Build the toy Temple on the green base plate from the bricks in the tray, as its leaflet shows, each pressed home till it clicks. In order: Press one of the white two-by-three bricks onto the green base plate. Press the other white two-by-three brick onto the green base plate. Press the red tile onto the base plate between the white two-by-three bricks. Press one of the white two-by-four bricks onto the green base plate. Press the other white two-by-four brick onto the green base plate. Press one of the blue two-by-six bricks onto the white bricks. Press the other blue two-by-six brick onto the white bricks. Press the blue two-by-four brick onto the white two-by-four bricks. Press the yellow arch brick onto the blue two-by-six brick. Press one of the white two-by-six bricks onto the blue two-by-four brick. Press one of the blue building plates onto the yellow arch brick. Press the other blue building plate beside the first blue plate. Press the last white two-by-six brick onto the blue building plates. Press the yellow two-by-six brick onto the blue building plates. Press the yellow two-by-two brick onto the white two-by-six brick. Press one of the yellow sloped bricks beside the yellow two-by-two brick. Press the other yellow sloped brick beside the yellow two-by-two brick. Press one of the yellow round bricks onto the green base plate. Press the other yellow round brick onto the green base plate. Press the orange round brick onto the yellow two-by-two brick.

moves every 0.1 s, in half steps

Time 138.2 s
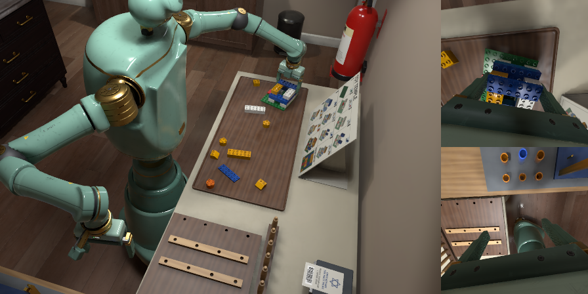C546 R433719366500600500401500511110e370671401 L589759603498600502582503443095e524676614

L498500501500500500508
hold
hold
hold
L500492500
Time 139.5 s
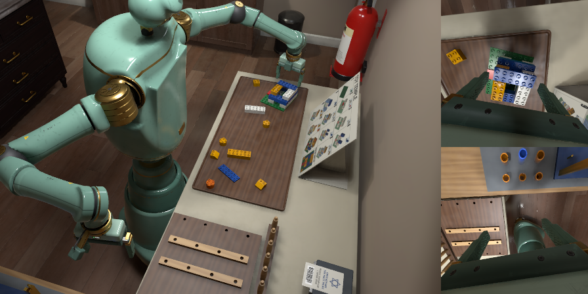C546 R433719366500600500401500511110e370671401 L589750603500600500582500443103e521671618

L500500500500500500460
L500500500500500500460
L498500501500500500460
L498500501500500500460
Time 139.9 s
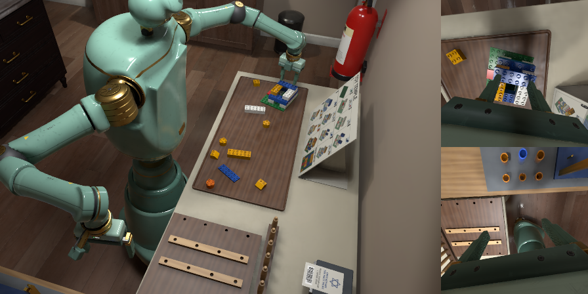C546 R433719366500600500401500511110e370671401 L589750604500600500582500443042e521671618

L500500500500500500460
L500500500500500500473
hold
hold
hold
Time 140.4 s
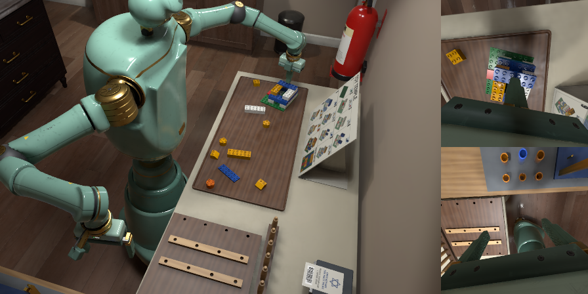C546 R433719366500600500401500511110e370671401 L589750604500600500582500443000e521671618

L500504500
L500508500
L500508500
L500508500
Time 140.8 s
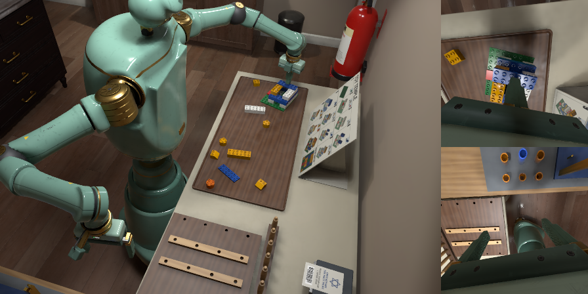C546 R433719366500600500401500511110e370671401 L589752603500600500582500443000e522672618

L500512500
L500516500
hold
hold
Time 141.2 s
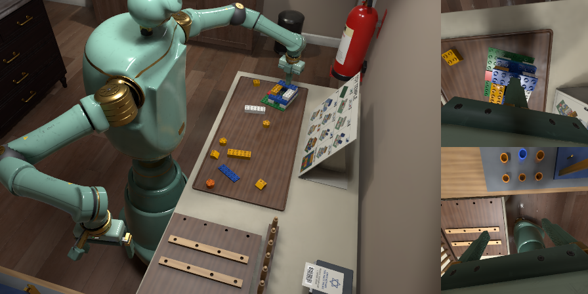C546 R433719366501600501401500511110e370671401 L589753603501600500582499443000e522673617

L498498501
L498486501
L501484502
hold
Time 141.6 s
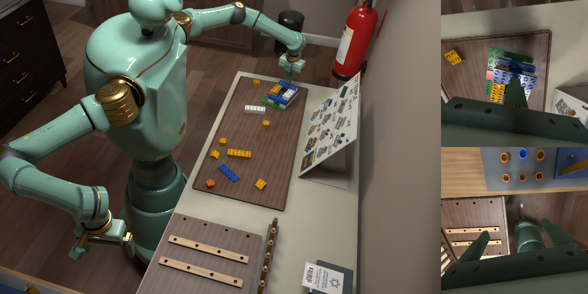C546 R433719366500600500401500511110e370671401 L589751604500600500582500443000e521672618

hold
hold
L500500500
L498502499
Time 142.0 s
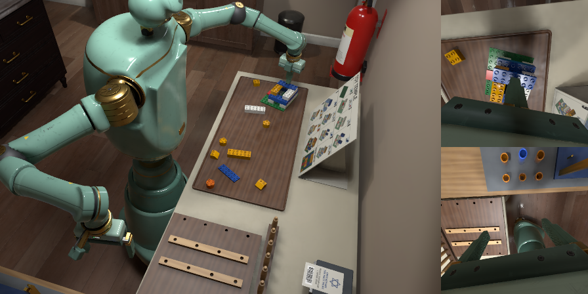C546 R433719366500600500401500511110e370671401 L589751604500600500582500443000e521672618

L498504501
L500508500
L500516500
L500522500
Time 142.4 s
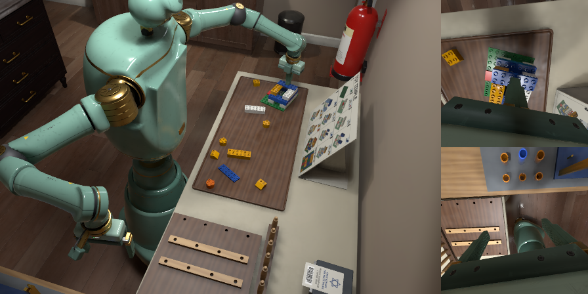C546 R433719366500600500401500511110e370671401 L589753603500600500582500443000e522673617

L498516501
L499512502
L499498502
L498486501
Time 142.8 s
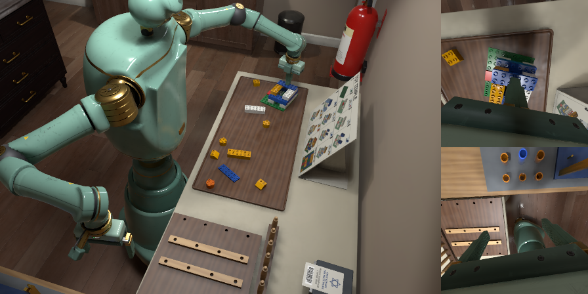C546 R433719366500600500401500511110e370671401 L589753604500600500582500443000e522673618

L500482500
hold
hold
hold
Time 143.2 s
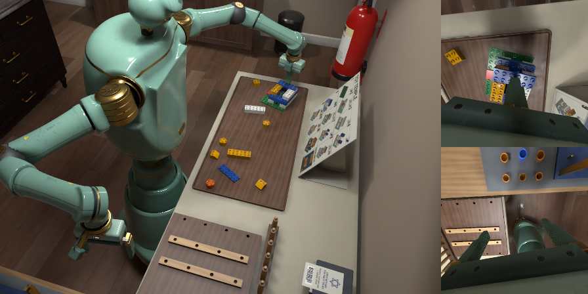C546 R433719366500600500401500511110e370671401 L589751603500600500582500443000e521672618

L497488497500498500500
L492474488500494500500
L480474466500488500500
L466484445500482500500
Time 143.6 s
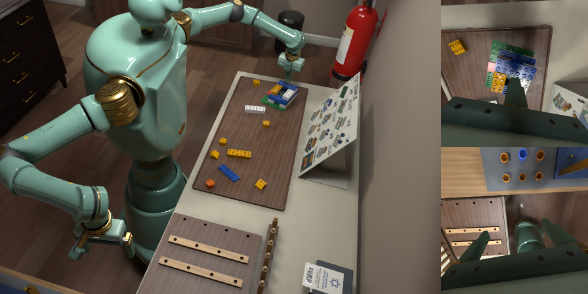C546 R433719366500600500401500511110e370671401 L586746598500600500586500449000e520670620

L455494425500476500500e492484510
L450502414500474500540
L447506411500474500540
L446508409498474501540
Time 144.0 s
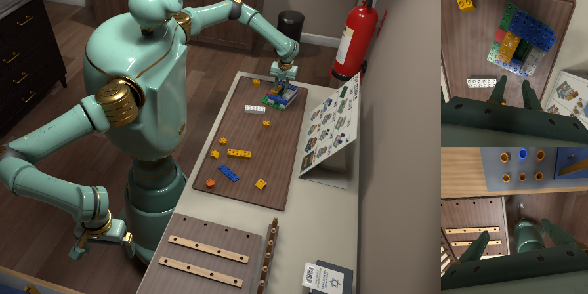C546 R433719366500600500401500511110e370671401 L575747580501600501594499466042e519668621

L446510409498474501511
L446512409498472501500
L448510406498472501500
L448510408501474502500e531498463
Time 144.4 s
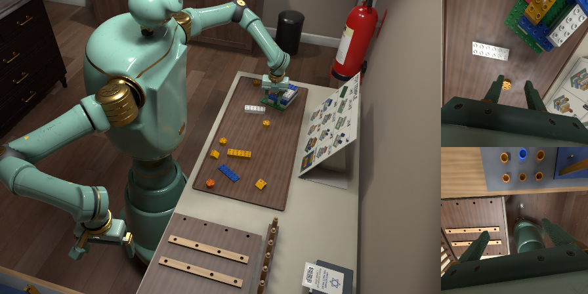C546 R433719366500600500401500511110e370671401 L563749560501600500599500487044e523669617

L447510411500474500500e534498456
L447510411498474501500
L447510411498474501500
L447508411498474501500
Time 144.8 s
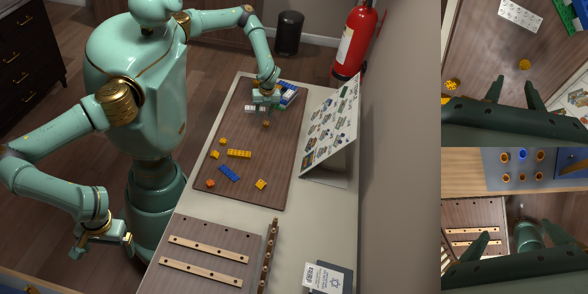C546 R433719366500600500401500511110e370671401 L551751540500600500600500507044e531669606

L448508408500474500500
L448510408500474500500
L447510411498474501500
L447508411498472499500
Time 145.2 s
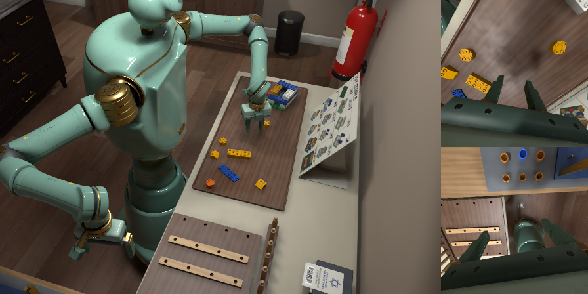C546 R433719366500600500401500511110e370671401 L539754520500600501596500527044e538672590

L447508411498472499500
L447508411498474501500
L449508410498474501500
L449510410498474501500
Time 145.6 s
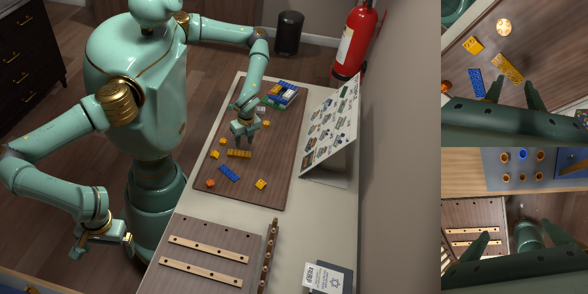C546 R433719366500600500401500511110e370671401 L528756500500600500589500546044e541674569

L447510411498474501500
L447508411498474499500
L453510419499476498500
L461512432498480501500
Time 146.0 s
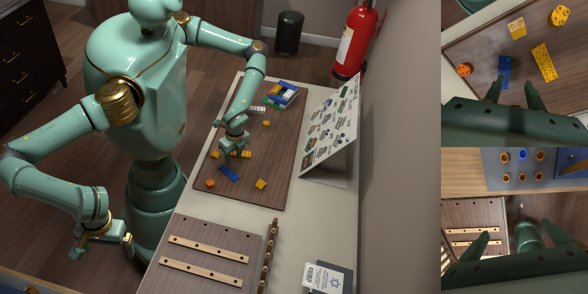C546 R433719366500600500401500511110e370671401 L518758484500600501580499560044e539677548

L473516453498484501500
L485518475498490501500
L494512491
hold
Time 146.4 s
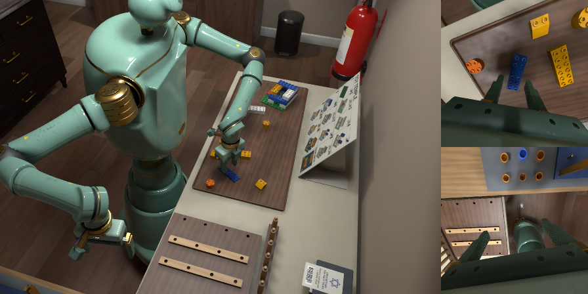C546 R433719366500600500401500511110e370671401 L514761477499600500575500567044e536680541

L500500500499500498500
hold
L500500500500500500500
L501500502
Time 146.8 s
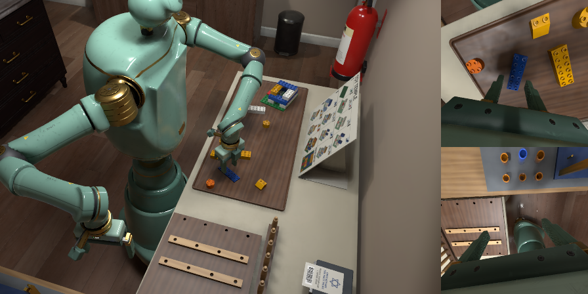C546 R433719366500600500401500511110e370671401 L514761476500600500575500567044e536680540

L499508504
L498518507
L500530506
L501538504
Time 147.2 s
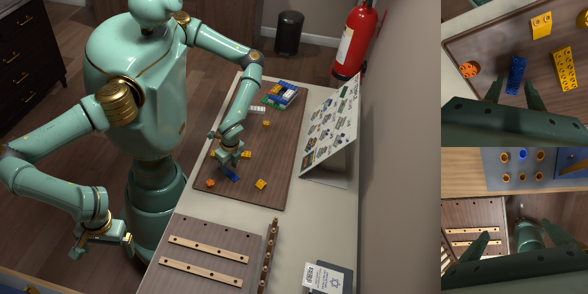C546 R433719366500600500401500511110e370671401 L514766477500600500575500567044e535682541

L501534502
L500522500
L498510501
hold
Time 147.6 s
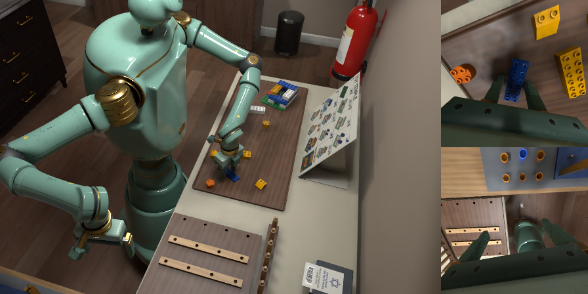C546 R433719366500600500401500511110e370671401 L514771477500600500575500567044e534686541

hold
L500500500500500500460
L500500500500500500460
L500500500500500500463
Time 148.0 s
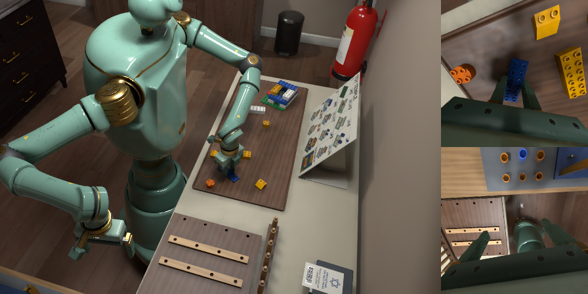C546 R433719366500600500401500511110e370671401 L514771477500600500575500567031e534686541

hold
L500496500
L500486500
L501472504
L510456520500498500500
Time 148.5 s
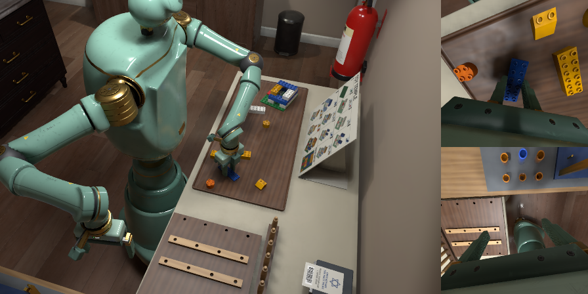C546 R433719366500600500401500511110e370671401 L514768478500600500575500567031e535684541

L521448538500496500500
L538458562500496500500
L547474583501494502500
L552482592501494502500
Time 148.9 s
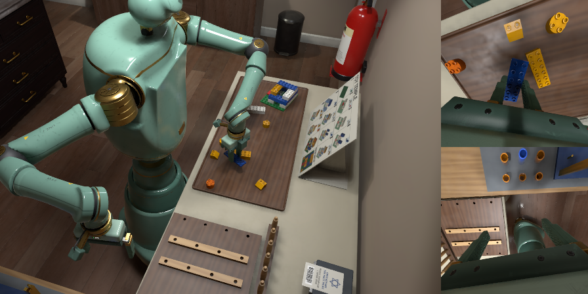C546 R433719366500600501401500511110e370671401 L521759490500600499572500569031e540676556

L552486592502494499500
L552486592502494499500
L552488594
L552488594502496501500
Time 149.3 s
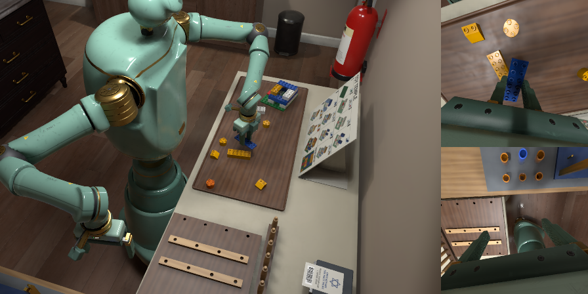C546 R433719366500600501401500511110e370671401 L533756510500600499570500572031e541672577

L554488591502494501500
L552488592500494500500
L552488592500494500500
L552488592502494499500
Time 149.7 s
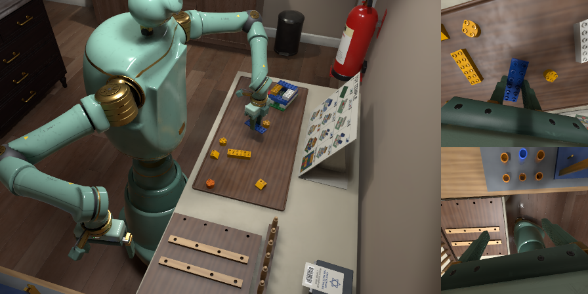C546 R433719366500600501401500511110e370671401 L544753530500600499567501575031e535669597

L552488592502494499500
L551488590502494499500
L552488592500494500500
L552488592500494500500
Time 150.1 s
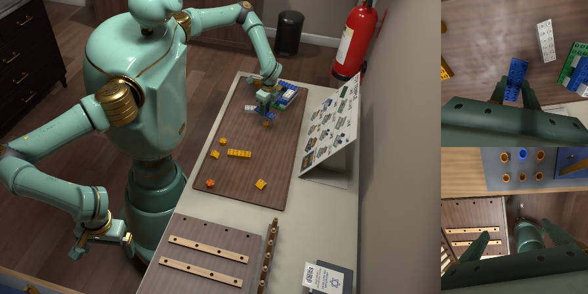C546 R433719366500600501401500511110e370671401 L556751550500600499563501577031e527667611

L552488592
L551486590502496499500e475488532
L551486590502494499500
L551488590500494500500
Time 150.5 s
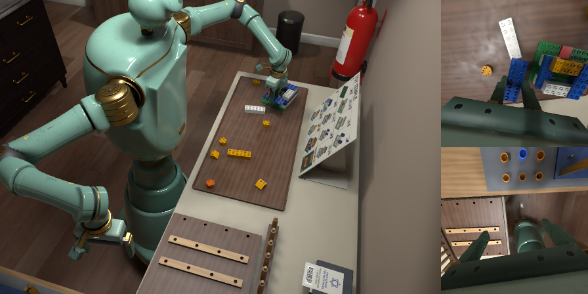C546 R433719366500600500401500511110e370671401 L568748570500600500560500580031e521665619

L549490588500494500500
L545496581502494499500
L539504568502496499500
L524516543
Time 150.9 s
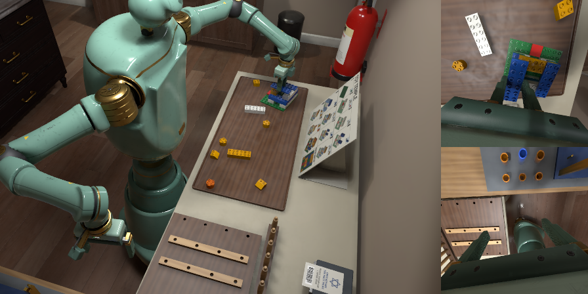C546 R433719366500600500401500511110e370671401 L578747588499600500557501582031e519666621

L512524520
L503516505
hold
L499500498500498500500
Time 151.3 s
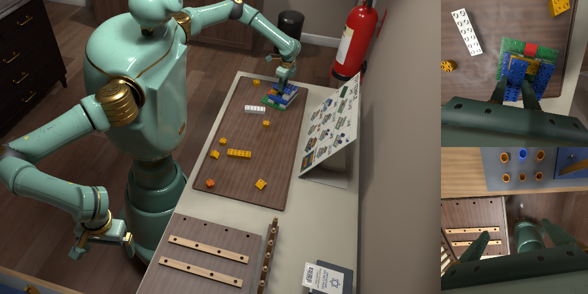C546 R433719366500600500401500511110e370671401 L580751591500600500557500582031e519668621

hold
L500500500500500500500
hold
L498504499
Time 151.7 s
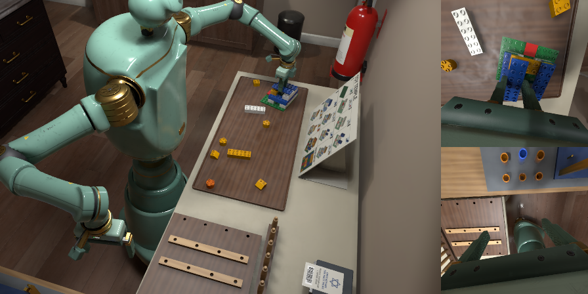C546 R433719366500600500401500511110e370671401 L580751591500600500557500582031e520668621

L495508497
L496512499
L498512501
L500510500
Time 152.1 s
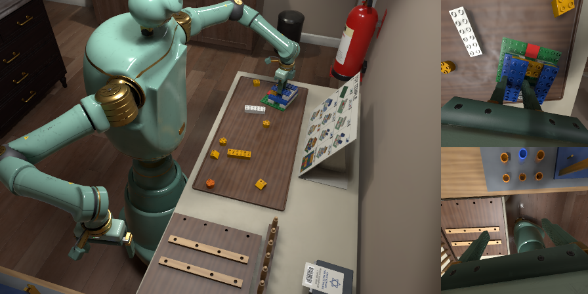C546 R433719366500600500401500511110e370671401 L579754590500600500557500582031e520669620

L500506500
hold
L500502500
L500504500
L500506500
L500512500
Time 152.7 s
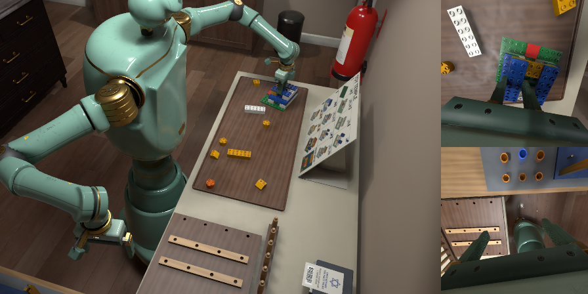C546 R433719366500600500401500511110e370671401 L579754590500600500557500582031e520669620

L500518500
L500522500
L500526500
hold
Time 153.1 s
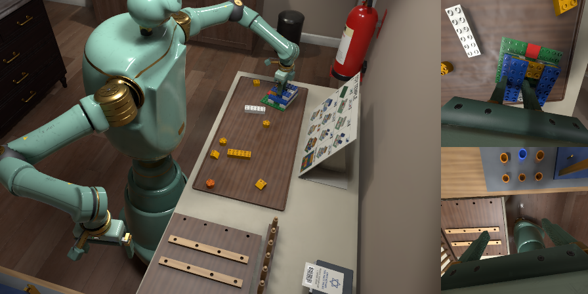C546 R433719366501600501401501511110e370671401 L579755590500600500557500582031e520670620

hold
L498510501
L498502501
hold
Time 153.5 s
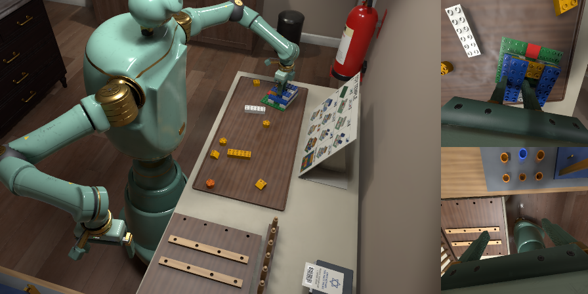C546 R433719366500600500401500511110e370671401 L579755590500600500557500582031e520669620

L500500500
hold
hold
L498500501500500500513
hold
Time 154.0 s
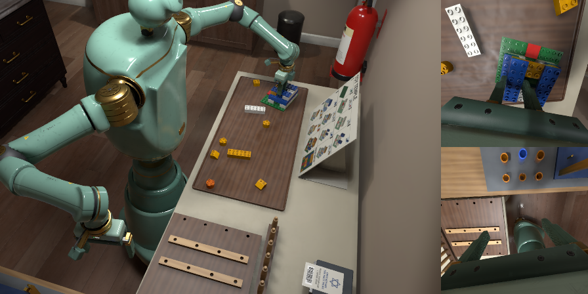C546 R433719366500600500401500511110e370671401 L579755590500600500557500582044e520669620

hold
L500500500
L500498500
L500488500
L496474499498498501500
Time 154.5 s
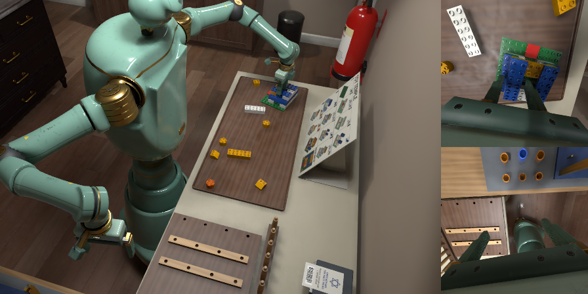C546 R433719366500600500401500511110e370671401 L579754590500600500557500582044e520669620

L478462489498490501500
L459460478500480500500e479474522
L435476466500472500500
L416498456500466500500
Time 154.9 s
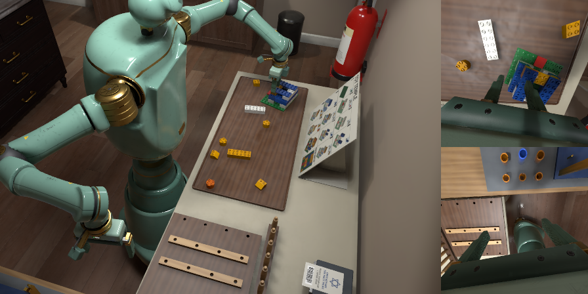C546 R433719366500600500401500511110e370671401 L568747585501600500542500591044e515665625

L409522454500464500500
L413540455501464502500
L428548463501468502500
L447550471498474501500
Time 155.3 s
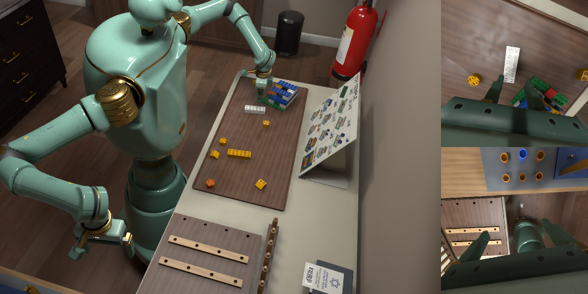C546 R433719366500600500401500511110e370671401 L551756576500600501518499598044e512667627

L469542484498484501500
L486532495
L498516499
L500504500
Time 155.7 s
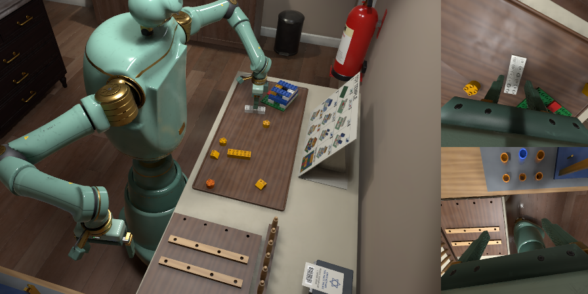C546 R433719366500600500401500511110e370671401 L548762574500600500513500599044e513669626

hold
hold
L498506499
L498516499
L498524499
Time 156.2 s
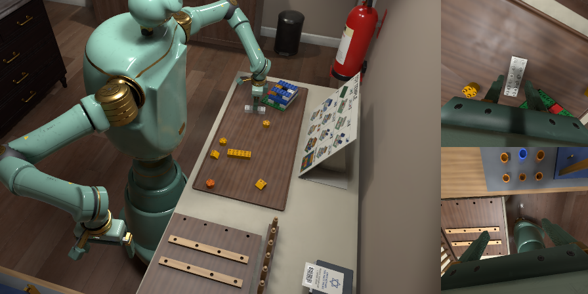C546 R433719366500600500401500511110e370671401 L548764574500600500513500599044e514670626

L498528501
L500526500
L500518500
hold
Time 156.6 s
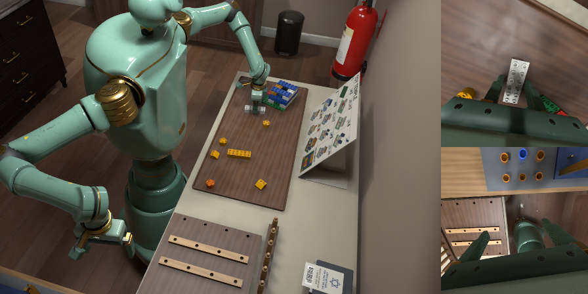C546 R433719366500600500401500511110e370671401 L547769574499600500513500599044e515672624

hold
L500500500499500498460
L500500500499500498460
L500500500500500500470
hold
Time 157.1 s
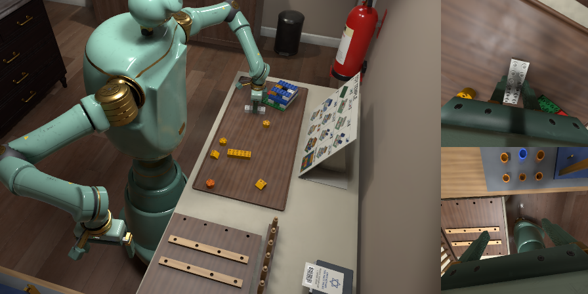C546 R433719366500600500401500511110e370671401 L548769574500600500513500599031e515672624

L500496500
L500486500
L500470500
L501446502500498500500
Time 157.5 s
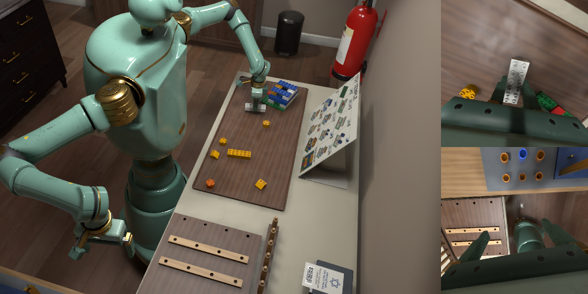C546 R433719366500600500401500511110e370671401 L548764574500600500513500599031e514671625

L501430504500494500500
L509436510501482502500e485474514
L516448514501470502500e492476508
L527462524500464500500
